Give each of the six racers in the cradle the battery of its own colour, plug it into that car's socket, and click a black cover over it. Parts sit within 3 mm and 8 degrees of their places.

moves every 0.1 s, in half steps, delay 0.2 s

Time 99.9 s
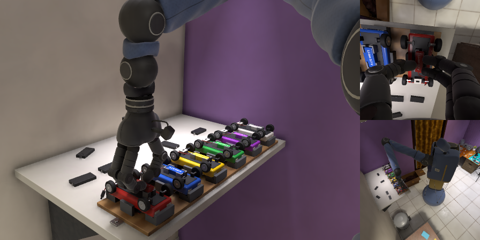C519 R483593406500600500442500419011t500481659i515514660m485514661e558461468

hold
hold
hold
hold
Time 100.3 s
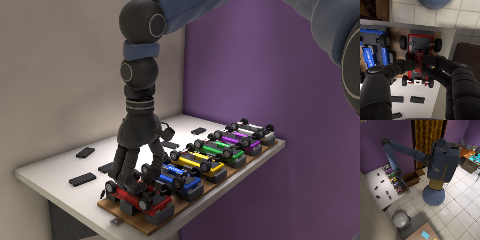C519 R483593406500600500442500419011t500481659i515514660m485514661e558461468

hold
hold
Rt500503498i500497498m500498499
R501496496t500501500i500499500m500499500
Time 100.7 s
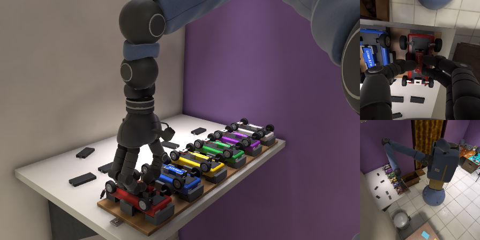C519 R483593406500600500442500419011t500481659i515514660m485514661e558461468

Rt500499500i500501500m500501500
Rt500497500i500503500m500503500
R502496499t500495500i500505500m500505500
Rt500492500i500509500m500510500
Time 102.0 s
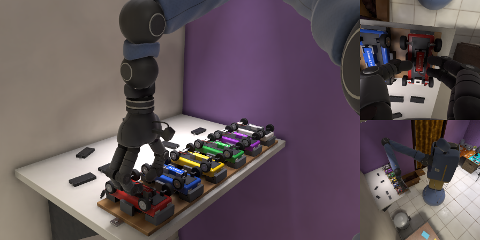C519 R483593406500600500442500419030t500472658i515525660m485526660e558461468

R487444502
R462436514
R428458530500504500500
R404484540e445490488
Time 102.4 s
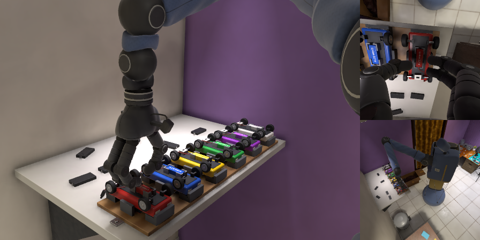C519 R479583408500600500442500419030t500472658i515525660m485526660e560455466

R401498543500504500500e436490485
R416498535
R440496526501502502500
R464496514501502502500
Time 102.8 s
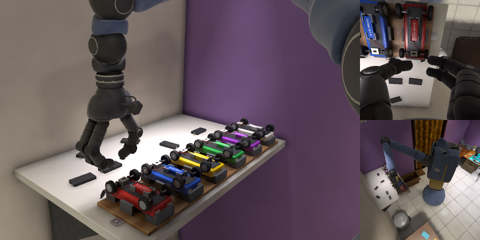C519 R461582416501600500440500420030t500472658i515525660m485526660e547451462

R486496506
R498496501
hold
hold
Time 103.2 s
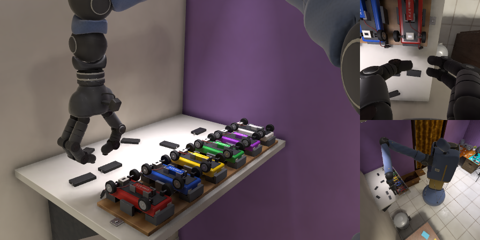C519 R454581419501600500439500421030t500472658i515525660m485526660e544451461

Rt500499502i500502502m500502502
Rt500488512i500514512m500514512
Rt500467520i500538520m500537520
Rt500450517i500555516m500555516
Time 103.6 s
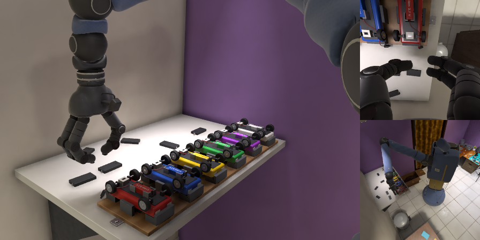C519 R454581419500600500439500421044t500466666i515533667m485533668e544451461

Rt500453508i500550506m500550506
hold
Rt500482497i500513498
Rm500504499
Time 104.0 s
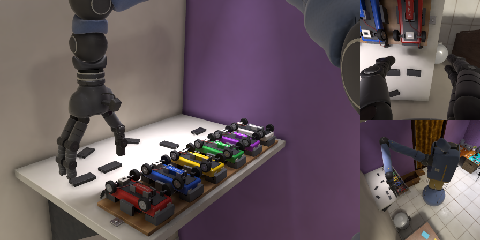C519 R454581419500600500439500421151t500414679i515588679m485588679e544451461

Rt500495498
R502504507t500507500i500492500m500493500
R503518526t500512500i500488500m500488500
R504532547t500511499
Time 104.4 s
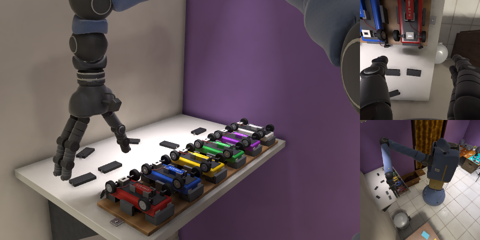C519 R454582419500600500439500421152t500410677i515589679m485589679e544451461

R505542564t500509499i500491499m500490499
R505544564t500507499i500490499m500490499
R503534551t500507500i500489500m500489500
R503520532t500506500i500489500m500488500
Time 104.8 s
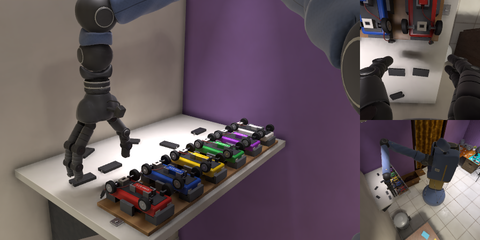C519 R455592433500600499439500421124t500425677i515572678m485571678e547458465

R502506513t500507500i500488500m500488500
Rt500507500i500489500m500488500
Rt500508500i500489500m500488500
Rt500508500i500488500m500488500
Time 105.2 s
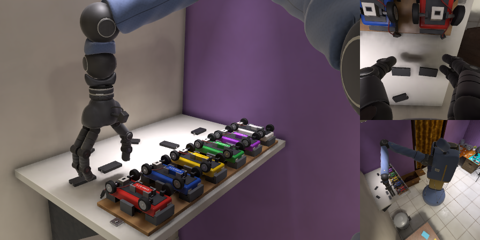C519 R455594436500600500439500421103t500433677i515559678m485558678e548460466

Rt500509500i500488500m500488500
Rt500509500i500488500m500488500
Rt500509500i500488500m500488500
Rt500509500i500488500m500488500
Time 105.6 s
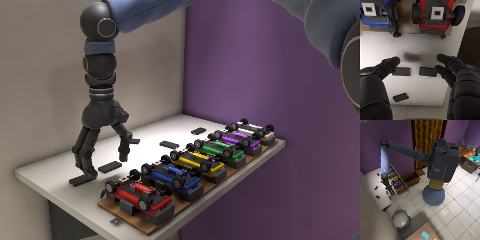C519 R455594436500600500439500421079t500443677i515545678m485544678e548460466

Rt500511500i500488500m500488500
Rt500512500i500488500m500488500
R497496491t500512500i500489500m500495500
R485496474t500512500i500494500m500495500
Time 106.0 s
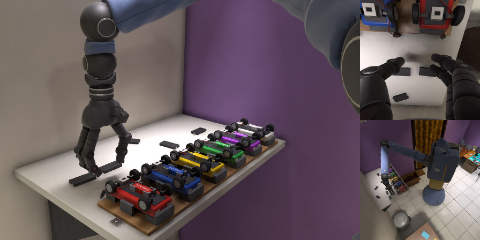C519 R455594436500600500439500421055t500454677i515533678m485531678e548460466

R473496458t500512500i500496500m500497500
R462496445t500512500
R460496440t500504499i500495499m500495499
R460496440t500503500i500499500m500499500
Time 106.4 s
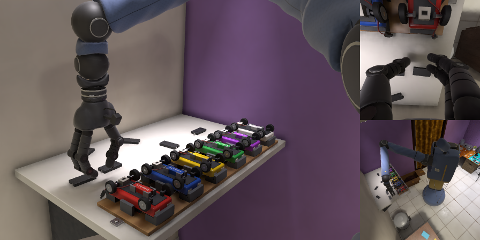C519 R448594427500600500439501421033t500470677i515526678m485526678e539458463

R466494448t500505499i500497499m500496499
R474494461t500511497i500493498m500493498
R486496477t500501500i500502500m500501500
R495496488t500498501m500503501
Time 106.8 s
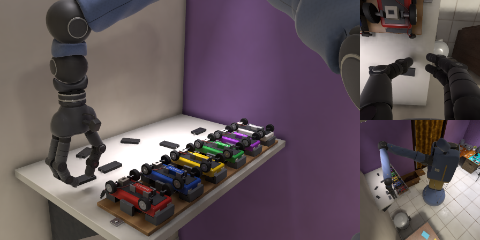C519 R441593417501600501439501421021t500477675i515521677m485521677e527454458

R499496496
hold
hold
R518498501496500507500t500502500i500499500m500498500
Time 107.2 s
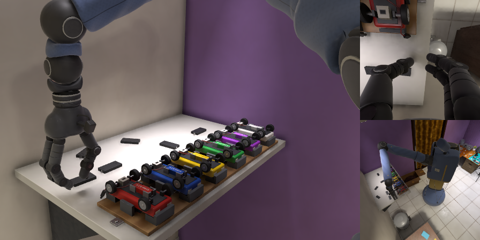C519 R440593417500600500439500421029t500473676i515525678m485525678e526454457

R534500504490500512500t500508497i500494498m500494498
R538502507490500514500t500503499i500498499m500497499
R530502503491500510500t500509497i500493498m500493498e573576547
R523502501493500508500t500497502i500502501m500502501e562570538
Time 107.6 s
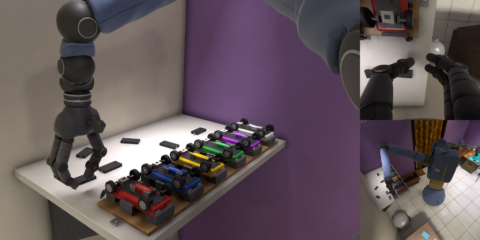C519 R446594418492600494439490421021t500478675i515522677m485521677e540463465

R523504501494500506500e556556530
R523502501496500507500e552538522
R523504499496500507500e548522515
R523506499493500508500e546508508
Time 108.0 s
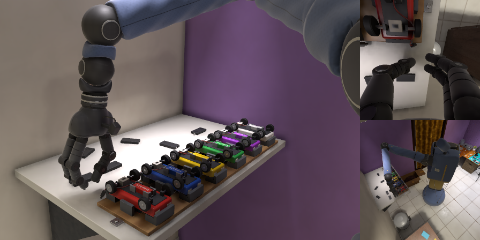C519 R450595418487599490440484422024t500476677i515523677m485522678e552474472

R523506499494500506500t500499500e543496505
R525506499494500506500e538484499
R525514493496500505500
R522518490
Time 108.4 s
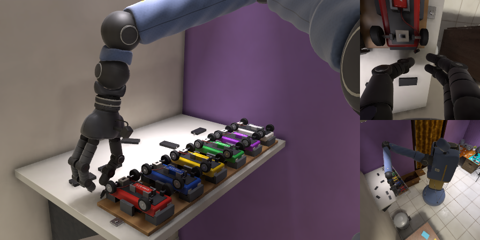C519 R454597418482597485441477422025t500475677i515524678m485523678e561473473

R515514492
hold
hold
hold
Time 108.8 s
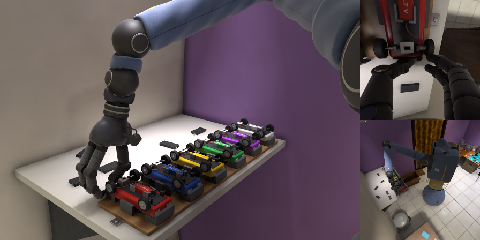C519 R457600417481597484441476423026t500475677i515524678m485523678e563472473

R501498496t500505500i500496500m500496500
hold
R501498498497500503500t500505500m500496500
R500496500494500505500t500505500i500496500m500496500
R502496501492500506500t500505500i500496500m500496500
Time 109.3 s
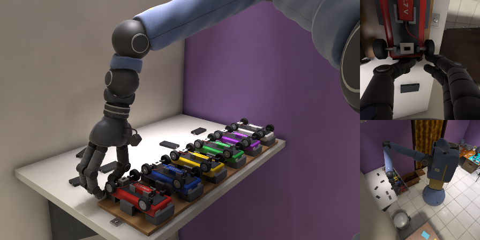C519 R457600416480597483442474423017t500480677i515520678m485519678e564472473

R502498499491500508500t500505500m500496500
R504498499491500508500t500505500i500496500m500495500
R504496501494500506500t500505500i500496500m500496500
R502494501t500505500m500495500
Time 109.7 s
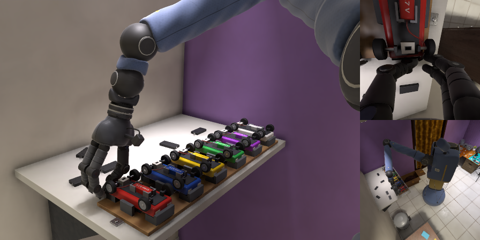C519 R457601416476595478443468424008t500485677i515516678m485515678e568470472

R501492498t500500499i500501500m500495500
R499488498t500499499m500495500
R501484498t500502499i500499500m500499500
R501486498t500509497i500493498m500497498
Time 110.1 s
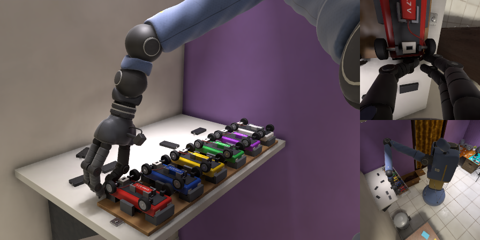C519 R457599417475594477443466425004t500486676i515517678m485509678e570468472

Rt500516494i500488496m500492496
Rt500519491i500483493m500488494
hold
R502494499500502500500i500482492
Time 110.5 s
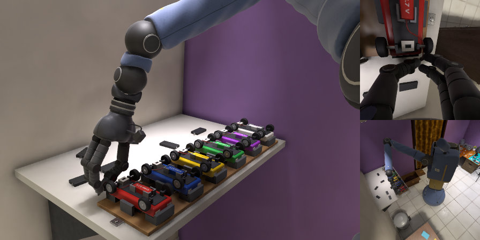C519 R457598417475594477444466425000t500492675i515517678m485504675e570468471

R504476501499506496500t500515493
R505458504500510492500
R511452505505518485500
R517456505506524479500
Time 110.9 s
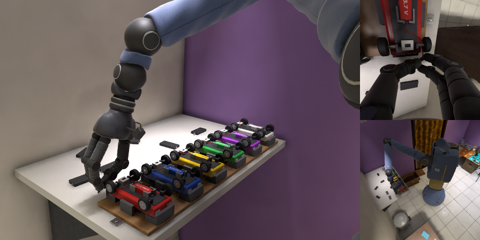C519 R457594417477595478440468427000t500492675i515517678m485503675e571465471

R522460504507528477500
R527464502506532479500
R538476493508536481500
R548488485507538483500
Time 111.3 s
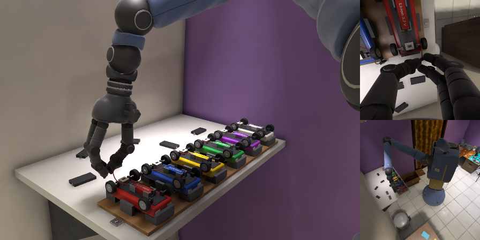C519 R463585419488598487420482443000t500492675i515517678m485503675e567460469

R554498479506538487500e499482491
R555504477505534489500
R542512479504522493500
R523518486t500516492i500483494
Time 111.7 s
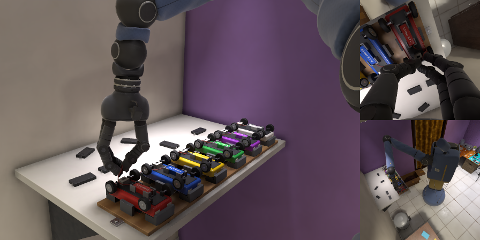C519 R474586415494600493407492465000t500492675i515517678m485503675e567456467

R509514492
hold
hold
hold
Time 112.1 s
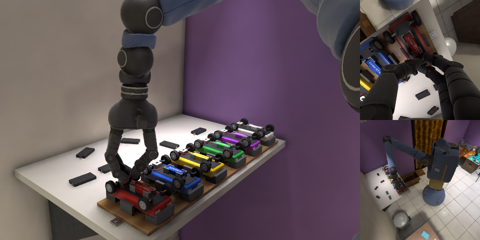C519 R475589414495600494406493467000t500493675i515517679m485504675e566457467

R502496499
hold
R499500502
R497502503498498499500
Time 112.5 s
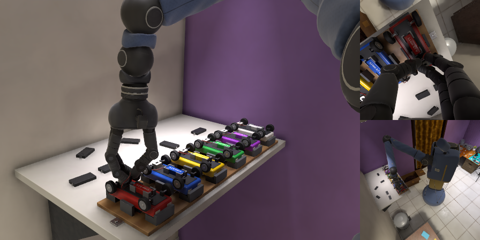C519 R476588414495600494406493467000t500493675i515518679m485504675e567457467

R494500505
R492498506
R492496506
R493496504
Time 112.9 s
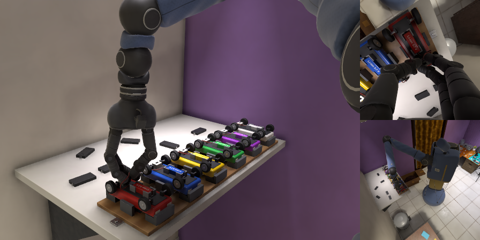C519 R474589416495600492406493466000t500493675i515517679m485504675e566458468

R493496504
R495494503
R498490501
R500488500497500503500
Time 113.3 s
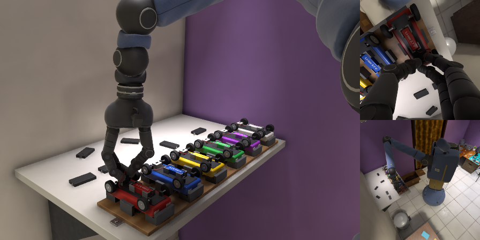C519 R473588417495600492406493466000t500493675i515517679m485504675e565458468

R502486501494500506500
R504488501494500506500
hold
hold
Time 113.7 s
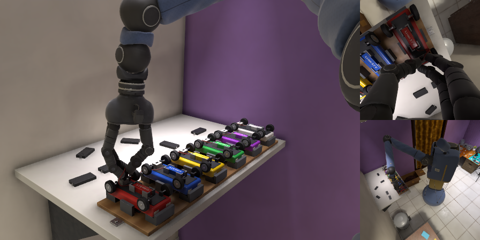C519 R473587417492599489407489466000t500493675i515517679m485504675e570457468

R501496498
hold
hold
R502494499
